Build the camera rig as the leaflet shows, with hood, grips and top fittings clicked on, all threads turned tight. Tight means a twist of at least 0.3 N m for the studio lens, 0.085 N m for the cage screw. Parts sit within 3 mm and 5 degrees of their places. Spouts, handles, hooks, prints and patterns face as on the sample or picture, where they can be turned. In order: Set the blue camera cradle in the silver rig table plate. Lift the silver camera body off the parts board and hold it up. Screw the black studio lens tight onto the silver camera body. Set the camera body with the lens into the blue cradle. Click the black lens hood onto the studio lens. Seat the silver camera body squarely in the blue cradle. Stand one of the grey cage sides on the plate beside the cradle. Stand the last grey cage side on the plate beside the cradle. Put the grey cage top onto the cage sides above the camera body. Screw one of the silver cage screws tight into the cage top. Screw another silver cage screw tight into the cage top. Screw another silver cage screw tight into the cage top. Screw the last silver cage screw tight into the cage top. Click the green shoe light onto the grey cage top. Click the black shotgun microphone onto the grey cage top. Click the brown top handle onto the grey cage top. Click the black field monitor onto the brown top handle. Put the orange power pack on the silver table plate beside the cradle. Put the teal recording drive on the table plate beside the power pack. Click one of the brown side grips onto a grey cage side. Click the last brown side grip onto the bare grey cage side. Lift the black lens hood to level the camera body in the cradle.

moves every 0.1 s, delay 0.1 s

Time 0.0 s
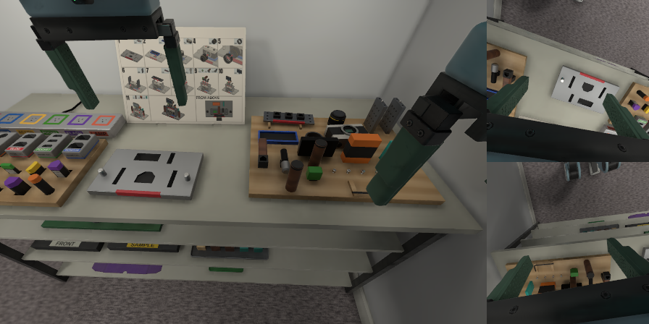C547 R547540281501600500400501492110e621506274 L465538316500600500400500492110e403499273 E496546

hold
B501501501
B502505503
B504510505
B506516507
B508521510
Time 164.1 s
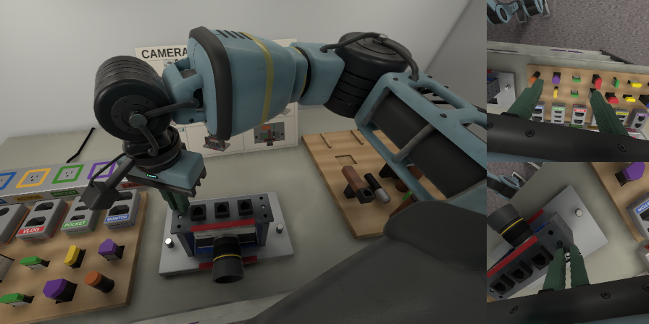C547 R473584302503600502407502537009e545533328 L414552254500600500400500497070e373517192 E473547

R500500500501560500500
R500500500501559500500
R500500500501560500500
R500500500501561500500
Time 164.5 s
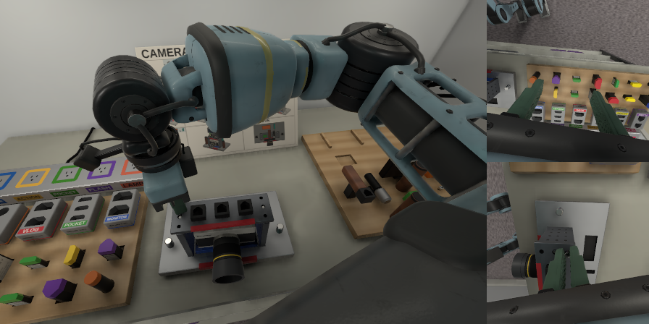C547 R473584302503600502470499595009e545530328 L414552254500600500400500497070e373517192 E473547

R499500500501560500500
R499500500501560501500e502491499
R500500500501560501500
R500500500500560500500
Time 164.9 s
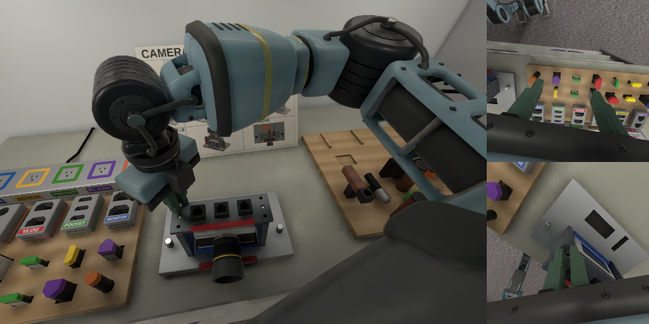C547 R473584302503600502556497583009e545528327 L414552254500600500400500497070e373517192 E473547

R500500500500560500500
R500500500500559500500e500491498
R500499500500559500500
R500500500500555500500
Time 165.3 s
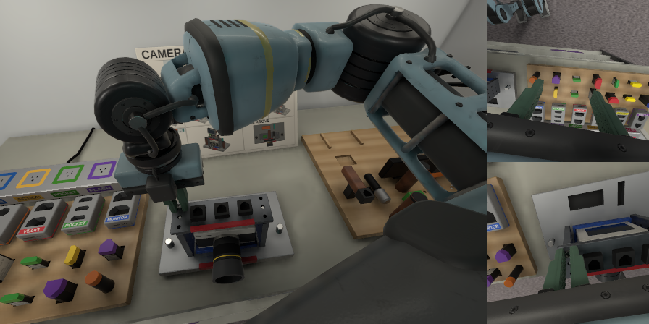C547 R473584302502600502600497509009e545525327 L414553254500600500400500497070e373517192 E473547

R499500500500543500500
R500499500500508500500
R500499500500473500510
R500499500500451500509
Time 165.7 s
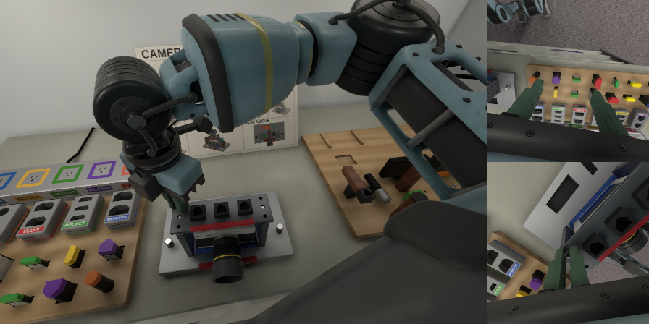C547 R473584302503600502590498457009e545523326 L414552254500600500400500497070e373517192 E473547

R500499500500443500500e500505501
R500501500500441500500
R500500500500440500500
R500500500500440500500
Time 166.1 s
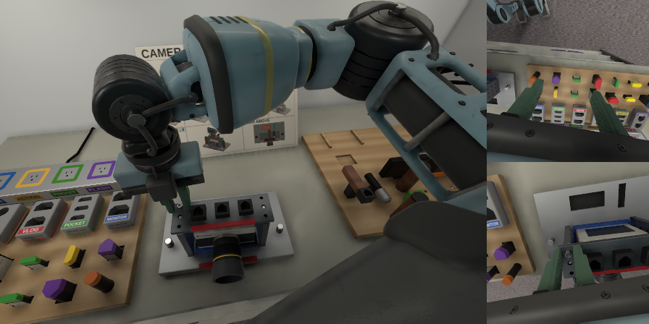C547 R473584302502600502597497524018e545525327 L414552254500600500400500497070e373517192 E473547

R500500500500440500500e500505501
R500500501500440500500
R500500501500440500500
R501501500499440499500
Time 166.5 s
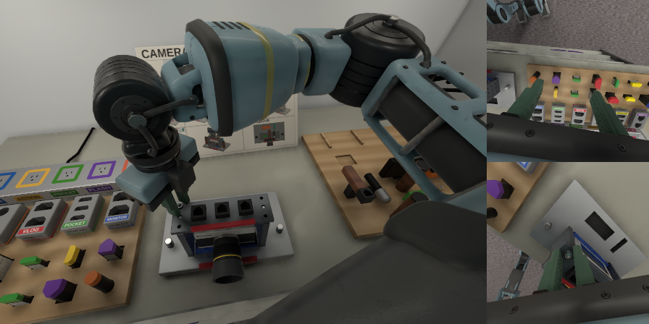C547 R473584302502600502533497594018e545528328 L414552254500600500400500497070e373517192 E473547

R500500500499440499500
R500500500500440500500e499502500
R500500500500440500500
R500499500500440500500
